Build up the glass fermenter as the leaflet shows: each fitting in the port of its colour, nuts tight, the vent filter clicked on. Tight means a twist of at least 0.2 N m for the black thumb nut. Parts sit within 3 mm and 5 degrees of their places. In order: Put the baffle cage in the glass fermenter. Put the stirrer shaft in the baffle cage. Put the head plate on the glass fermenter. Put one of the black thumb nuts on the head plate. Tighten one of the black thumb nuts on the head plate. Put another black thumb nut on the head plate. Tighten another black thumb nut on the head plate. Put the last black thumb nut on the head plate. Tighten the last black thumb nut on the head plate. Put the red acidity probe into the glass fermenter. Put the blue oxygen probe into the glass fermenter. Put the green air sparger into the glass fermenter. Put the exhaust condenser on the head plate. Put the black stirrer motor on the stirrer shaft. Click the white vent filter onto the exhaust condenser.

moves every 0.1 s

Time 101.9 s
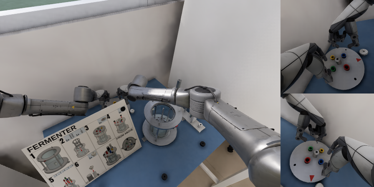C546 R471670394486598488434500575020t516526622i517576623m507547580r489543572e560594326 L447670387519598497485500401019t516474622i517425623m507453580r489456572e384575305 E496546

R496514497 L505515500
R494519496 L506519500
R496518497500501500500 L505518500
R498517497 L503516500
R500515498 L502515499
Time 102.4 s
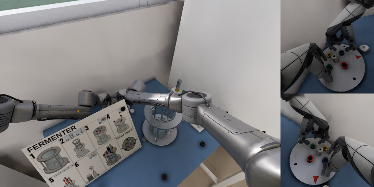C547 R469680393485598487435500576020t516526622i517576623m507547580r489544572e553598323 L449680387519598497485500401019t516474622i517425623m507453580r489456572e388582305 E496546

R501513498 L501513499
R501511498 L501512499
R501506498 L501508499
R501502498
hold
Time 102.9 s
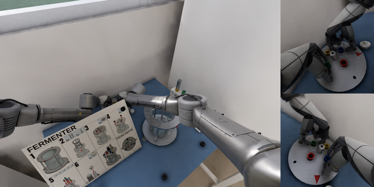C547 R469684393485598487435500576020t516526622i517576623m507547580r489544572e550600321 L449684387519598497485500401019t516474622i517425623m507453580r489456572e390587304 E496546

Rt500501500i500498500 Lt500498500i500501500
Rt501505500i501495500 Lt501495500i501504500
Lt501495500
Rt501505500i501495500 Lt501495500i500504500
Rt501504500i500495500 Lt501495500i500504500
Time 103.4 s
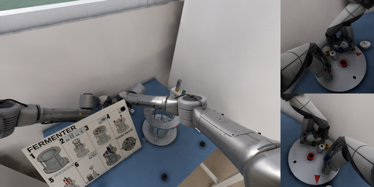C546 R469684393486598487435500576012t516531622i518570624m507547580r489544572e550600321 L449684387519598497485500401011t516469622i518429623m507453580r489456572e390587304 E496546

Rt501504500i500495500 Lt501495500i500504500
Rt501504500i500495500 Lt500501500i500504501
Rt500504499i501496498r500500499 Li501504500
Rt501514495i503486493m500500497r500500497 Lt501494498i501504498r500500499
Rt502523491i504477487 Lt502482494i503513493m500500497r500500497
Rt503526489i505475486m500500496r500500497 Lt503472489i504521487
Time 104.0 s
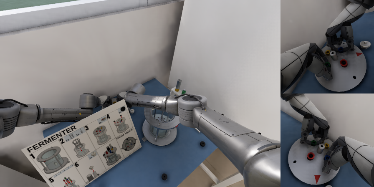C547 R469684393486598487435500576006t517534622i520566623m507547578r489544569e550600321 L449684387519598497485500401007t517467622i519433623m507454580r489456571e390587304 E496546

Rt503527489i504475486m500500497r500500497 Lt503471488i504523486m500500496r500500497
Rt503527489m500500497r500500497 L501498499t503472488i504524486m500500497r500500497
Rt503527489m500500497r500500497 Lt503472488m500500497r500500497
Rt503527488m500500497r500501497 Lt503473488m500500497r500500497
Rt503527488i505475485m500500497r500501497 Lt503472488m500500497r500500497
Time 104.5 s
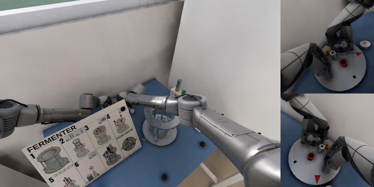C546 R469684393485598487434500575006t517534622i518566623m507547573r489544565e550600321 L449684387519598497485500401006t517466622i519434623m507453574r489456566e390587304 E496546

Rt503527488m500500497r500501497 Lt503472488m500500497r500499497
Rt503527488m500500497r500501497 Lt503472488m500500497r500499497
Rt503527488m500500497 Lt503472488m500500497r500499497
R501497498t503527488m500501498r500501498 L501497499t503472488m500499497r500499498
R501493497t503527488m500501498r500501499 L501493499t503472488
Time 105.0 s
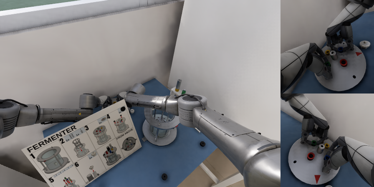C546 R469684393486598487435500576006t517534622i519566623m507547569r489545561e550600321 L449684387519598497484500401006t517465622i519433623m507453569r489455561e390587304 E496546

R500488497t503527488m500501499 L500488498t503473488r500498499
R500483496t503526488 L500483498t503473488m500499499
R500481495t503526488 L500481496t503473487e498485506
R501480495t503526488 L501481496t504473487
R500483496t503527488 L500484497t504473487
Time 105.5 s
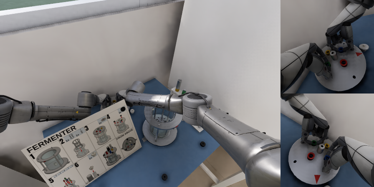C547 R469679391486598488435500576007t517534622i519566623m507548568r489546560e554599322 L449678386519598497485500401007t517465622i519433623m507452568r489453560e387582303 E496546

R501489498t503527488 L501489498t504473488
Rt503527488 Lt504473488
R501496498t503527488 Lt504473488
Rt503527488 Lt504473487
R501495497t503527488 Lt504473487
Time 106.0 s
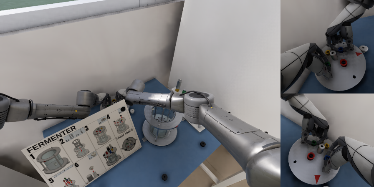C547 R468677391486598487435500576007t517534622i520566623m507548568r489546560e555598322 L449676386519598497485500401007t517465622i519433623m507452568r489453560e387580303 E496546

Rt503527488 Lt504473487
Rt503527488 L501496499t504473487
R501492498t503527488e495491502 L501493499t504473487e504495503
R501485498t503526488e495484503 L501486499t504473487e504488503
R501477498t503527488e495478502 L501477499t504473487e504480503
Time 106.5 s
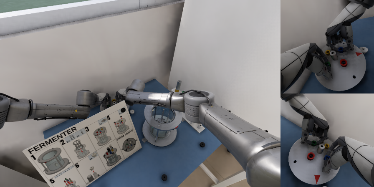C547 R468677391486598487435500576007t517534622i519566623m507548568r489546560e556598323 L449676386519598497484500401007t517465622i519433623m507452568r489453560e387581303 E496546

R501471497t503527488e496476501 L501471498t504473488e503475503
R501466497500500500500t504527488e498473502 L501466498t504473488e502471503
R502469497t504527488e497474502 L501470498t504473487e503473504
R502473497t504527488e496476501 L501473498t504473487e504475504
R501475498t504526488e495476500 L501474499t504473487e504477503
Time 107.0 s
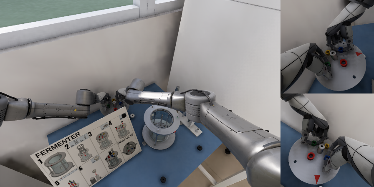C547 R468675391486598487435500576006t517535622i519566624m507548568r489546560e556598323 L449675385519598497484500401007t517465622i519433623m507452568r489453560e386580304 E496546

R501473498t504526488e496476501 L501473499t504473488e503476503
R501475498t504527488e495477501 L501475498t504473488e504478503
R502476497t504527488e495478500 L502476498t504473488e504479503
R502476497t504527488e495477500 L502476499t504473487e505479503
R502478497t504527488e493478499 L502479499t504473487e506481503
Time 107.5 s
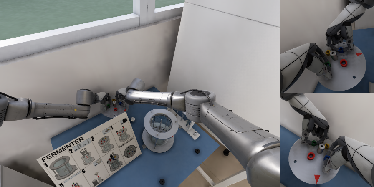C547 R469675391486598487435500576006t517535622i519566624m507548568r489546560e556598323 L449675386519598497484500401007t517465622i519433623m507452568r489453560e386580304 E496546

R501485497t504526488e491484499 L501486498t504473487e506487503
Rt504526488 Lt504473488e505496503
Rt504527488 Lt504473488
Rt504527487 Lt504473488
Rt504527487i504475485 Lt504473487
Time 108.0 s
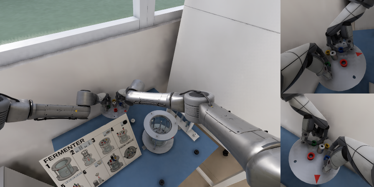C547 R469677391486598487435501576006t517535622i519566624m507548568r489546560e556597322 L449677386519598497484500401007t517465622i519433623m507452568r489453560e387580303 E496546

Rt504527487 Lt504473487
R505493497t504527487 L505493498500501501500t504473487
R512488496500501500500t504527487 L512488498t504473488
R521483496500503500500 L521483498500502500500t504473488
R529479495500504500500 L528479498500503500500t504473487
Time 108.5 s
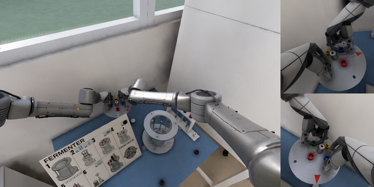C547 R474673391486598487437501577006t517535622i519566624m507548568r489546560e562597323 L454673385519598496482500402007t517465622i519433623m507452568r489453560e388578305 E496546

R533476494500504501500 L533476498501504500500t504473487
R535475494500504501500 L534474497500505500500t504473487
R535475493500504500500 L534474496500505500500t504473488e518481518
R535476491500505500500 L534475496500505500500t504473488e519482517
R535477489500506500500 L534477494500506500500t504473488e519483516
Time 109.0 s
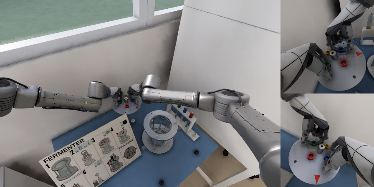C547 R491662388484598489443500582006t517535622i519566624m507548568r489546560e582595321 L471662384518598495474500404007t517465622i519433623m507452568r489453560e393571311 E496546

R535477487499507500500 L534477493500507500500t504473487e519484515
R535479485499507500500 L534478491500507500500t504473487e519484514
R534480483499507500500 L534479489500508500500t504473487e519483513
R533481482500508500500 L532480488500508500500t504473488e520484513
R531482482500508500500 L530481488500508500500t504473488e520485512
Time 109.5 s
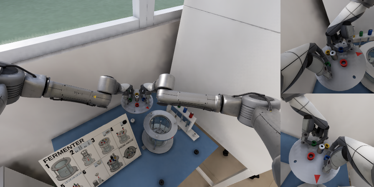C547 R508653381483598492455500590006t517535622i519566624m507548568r489546560e601593314 L487653380517598493461500408007t517465622i519433623m507452568r489453560e400563317 E496546

R526485484500507500500 L526484489500507500500t504473488e518488510
R520488487499505500500 L519488491500505500500t504473487e515490508
R512491491499503500500 L512492494500503500500t504473487
R505494496 L505493497500502500500t504473487
Lt504473488
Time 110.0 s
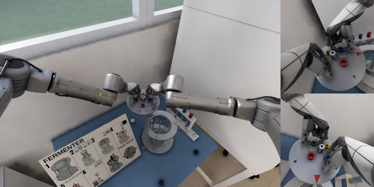C547 R515650377482598492461500592006t517535622i519566624m507548568r489546560e609592309 L495650378516598491454500411006t517465622i519433623m507452568r489453560e405559320 E496546

hold
R499496497
hold
hold
hold
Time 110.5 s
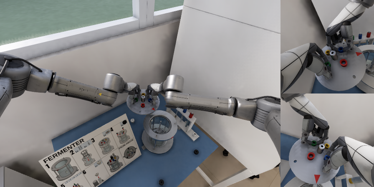C547 R515650377482598492461500592006t517535622i519566624m507548568r489546560e610592309 L495650378517598491454500411006t517465622i519433623m507452568r489453560e405559320 E496546

L499497498
R498497498 L498497498
hold
L498496498
hold
hold
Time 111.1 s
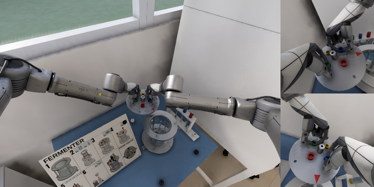C547 R515650377482598492461500592006t517535622i519566624m507548568r489546560e609592309 L494650378517598491454500411006t517465622i519433623m507452568r489453560e405559320 E496546

R505496491500501499500 L505496492
R512495483500502499500 L512495485500501500500
R520494475500503500500e520499485 L520494477500503500500
R524494470501504500500e525498481 L524494472500504500500
R528495466500504500500e527498477 L528495468500504500500
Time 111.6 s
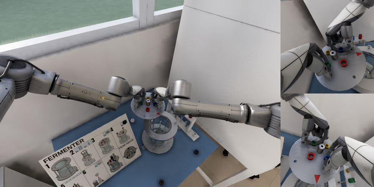C547 R523649367482598494466500594006t517535622i519567624m507548568r489546560e617592303 L503649369516598490450500413006t517465622i519433623m507452568r489453560e407560320 E496546

R529496464500504500500e528497474 L529496467500504500500
R529498464500504500500e527497472 L530498468500505500500
R528502465500504500500e525498471 L528501468500505500500
R524506470499504500500e520500474 L524506473500504500500
R518510476499503500500e514501479 L519510478500503499500
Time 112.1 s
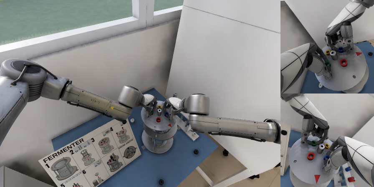C547 R536650352481598495473500596006t517535622i519566624m507548568r489546560e631592288 L516650355515598490444500417006t517465622i519433623m507452568r489453560e413565322 E496546

R510512484e506504487 L510512486
R504511492e501506493 L503510493
R500505497e498504499 L500506497500500500500
R499500498e498501501
Re499499502
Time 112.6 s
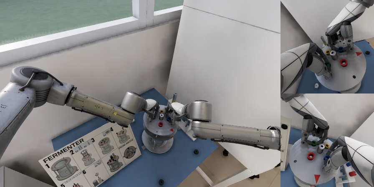C547 R539656348481598494474501596006t517535622i519567624m507548568r489546560e633594283 L519656352515598489443500418006t517465622i519433623m507452568r489453560e416571321 E496546

L499496498
hold
hold
hold
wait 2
R498497499 L498496499
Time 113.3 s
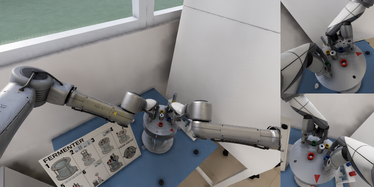C547 R539656348481598494474501596006t517535622i519567624m507548568r489546560e633594283 L519656352515598489443500418006t517465622i519433623m507452568r489453560e416571322 E496546

hold
hold
hold
R500502498 L500502498
R500507497501501500500e497504500 L500508498
R500510497 L500510498
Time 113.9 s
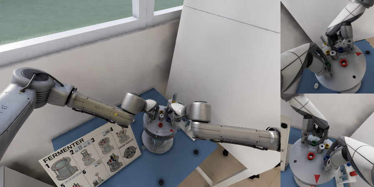C547 R539658348481598495474500597006t517535622i519566624m507548568r489546560e632595283 L519658352515598489443500418006t517465622i519433623m507452568r489453560e416573321 E496546

R499508498 L499509498
R499507498 L499507498
R499506498 L498506498
R499506498 L499506498
R499505498 L499506498
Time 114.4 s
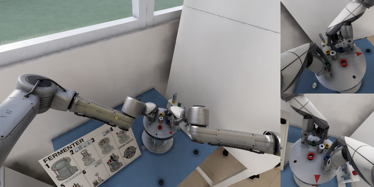C547 R539664348481598495474500597006t517535622i519566624m507548568r489546560e631599281 L519663352515598489443500418006t517465622i519433623m507452568r489453560e417578320 E496546

R499502499 L499502499
hold
hold
hold
R499499498 L499499498
R499502498 L499502498
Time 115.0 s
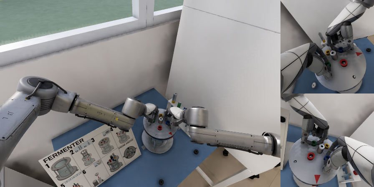C547 R539665348481598495474500597006t517535622i519566624m507548568r489546560e630600281 L519665352515598489443500418006t517465622i519433623m507452568r489453560e417579320 E496546

R499503498 L499504498
R499502498 L499503499
R499500498
hold
hold
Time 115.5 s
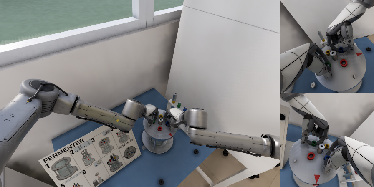C546 R539668348481598495474500597006t517535622i519567624m507548568r489546560e630601280 L519667352515598489443500418006t517465622i519433623m507452568r489453560e417581319 E496546

R499500499t503514495i502487494 L499500498500501500500t503486495i502513494
Rt500500501i500499500 Lt500500501i500501500
R499499498t500499500i500501500 L499500498500500500500t500501500i500499500
Lt500501500e503497502
Rt500500499i500500499 Lt500501499i500500499
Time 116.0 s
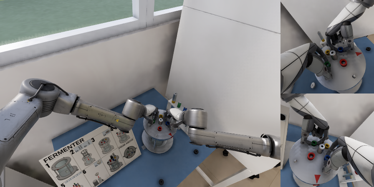C546 R539668348481598495474500597010t517533622i519569624m507548568r489546560e630601281 L519667352515598489442500418010t517467623i519431624m507452568r489453560e417581320 E496546

Rt500499500i500500499 L499499499i500500499
R499499499t499495500i499504500m500500501 Lt499505500i499496500m500500501
Rt499493500i499506500m500499506r500498505 Lt499507499i499493500m500501506r500502505
Rt499495500r500499506 Li499494500m500502508
Rt500499500i499502500m500500506r500500507 Lt500502500i500498500m500502508r500501506
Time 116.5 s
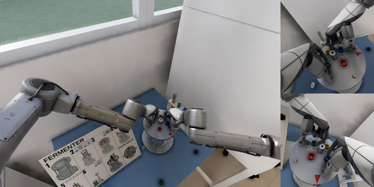C546 R539668349481598495474500597018t516527622i518574624m507547572r489545564e630601281 L519667352515598489442500418018t516473622i518425623m507453573r489455564e418580320 E496546

R499498499t500499500i499501500m500500506r500499506 L499498499m500500506r500501506
R499496499t500500499m500500506r500499505 L499496499i500501500m500499504r500501505
R500493499t500499500r500498503 L498493499m500499503r500501504
R500489498 L498489499r500501502
R502484498 L496484499
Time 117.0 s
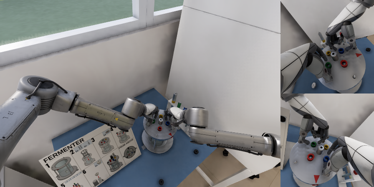C546 R539665348481598495475500597019t516526622i517575624m507547580r489543571e631600281 L519665352515598489442500418018t516473622i518425623m507453580r489456571e417579320 E496546

R506479498 L492479500
R507475498t500501500e509478506 L492475500
R503472498e508478508 L494473500
R500473498e505482508 L493467499500498499500
R499475499 L486461497499496498500
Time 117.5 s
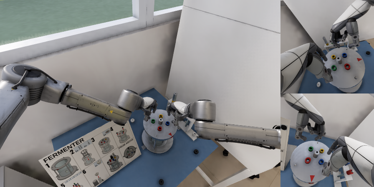C546 R542652348481598495475500597018t516527622i517575624m507547580r489543571e635591283 L515650353516598490444501417018t516473622i518425623m507453580r489457571e412569322 E496546

R499481499 L476457496499493496500e470472494
L465461494499489495500e460478487
L456467494499486494500e454488480
L451475493498485493500e449496473
R499499499 L449481493498484492500e448499468
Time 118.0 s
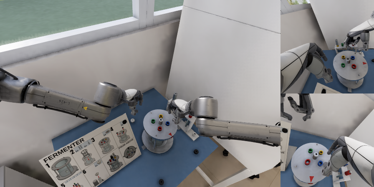C546 R542649348481598495475500597018t516527622i517575624m507547580r489543571e636588284 L496633350529596493463504407018t516473622i518425623m507453580r489457571e392560314 E496546

L448485492498484492500
L448487492498483492500
L447488492498483492500
L448489492498483492500e459499457
L448489492499483492500e464495457
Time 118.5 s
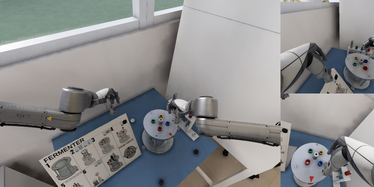C546 R542649348481598495475500597018t516527622i517575624m507547580r489543571e636588284 L471626348543590501493505400018t516473622i518425623m507453580r489457571e368561293 E496546

L448489492499483492500
L449489492499484492500
L450492492498484492500
L452496493498484492500e479490459
L461502494499487494500
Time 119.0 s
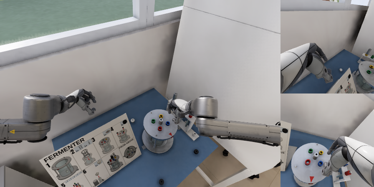C546 R542649348481598495475500597018t516527622i517575624m507547580r489543571e636588284 L446622345553584513522501403018t516473622i518425623m507453580r489457571e353557270 E496546

L474508496500492496500
L488510497500496498500
L496506499
hold
hold
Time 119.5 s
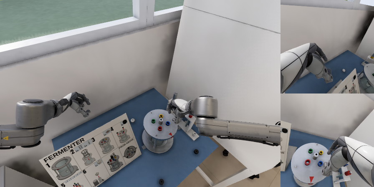C546 R542649348481598495475500597018t516527622i517575624m507547580r489543571e636588284 L441625344555582516527500404018t516473622i518425623m507453580r489457571e351558264 E496546

hold
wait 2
R501499499 L501499499
R502500499
hold
hold
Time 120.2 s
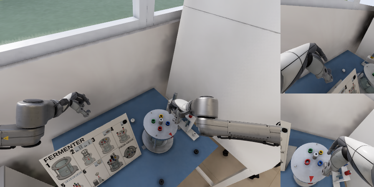C546 R542649348481598495475500597018t516527622i517575624m507547580r489543571e636588284 L441625344555582516527500404018t516473622i518425623m507453580r489457571e351558264 E496546

L501499498
hold
Rt500499501i500501501m500500501
Rt498493507i500509508m499501513
Rt496481512i503523512m498514537
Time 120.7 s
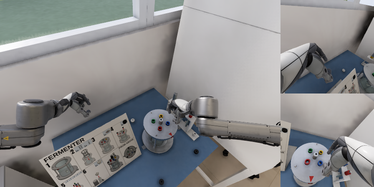C546 R542649348481598495475500597025t515523627i517581629m506547587r489543571e636588284 L441625344555582516527500404018t516473622i518425623m507453580r489457571e351558264 E496546

Rt494469510i507532509m499538550
Rt495472504i507523504m501561540
Ri506510500m502546519
Rt499492498i503505499m501528503
Rm500512500
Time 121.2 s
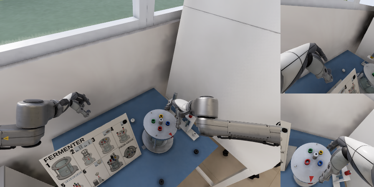C546 R542649348481598495475500597101t509491633i526611635m507607635r489543571e636588284 L441625344555582516527500404018t516473622i518425623m507453580r489457571e351558264 E496546

hold
Rt500499500 B499500501
R500499499 B494500508
B485501521
B474501535
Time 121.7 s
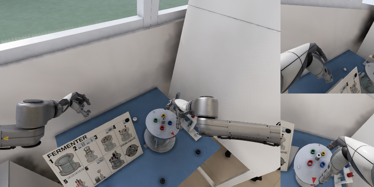C547 R542649347481598495475500597104t509490633i526613635m507613635r489543571e637588281 L441625343554582515527500404018t516473622i518425623m507453580r489457571e351558265 E496546

B463500548
B455500560
B448500570
B445499575
B442499579
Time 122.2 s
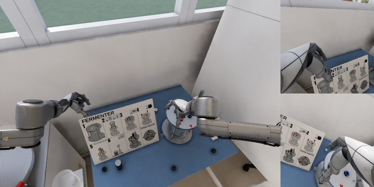C546 R543649348481598495475500597104t509490633i526613635m507613635r489543571e639588283 L442625344555582516527500404018t516473622i518425623m507453580r489457571e353558271 E496546

B442499578
B444499576
B448499570
B455500561
B462501550
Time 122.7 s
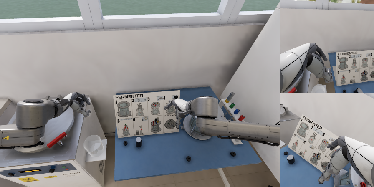C546 R542649349481598495475500597104t509490633i526613635m507613635r489543571e638588285 L442625345555582516527501404018t516473622i518425623m507453580r489457571e352558270 E496546

L502500502 B472501538
B483500524
hold
hold
hold
